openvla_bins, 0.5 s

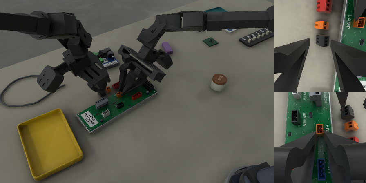R -37 -2 667, -49 83 27, -63 -55 55, 8. L -106 -11 665, 18 58 79, 64 55 -54, 29. Camera 506, 1 -69 -72

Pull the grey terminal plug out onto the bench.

128 128 128 128 128 128 0 138 141 86 120 115 143 112
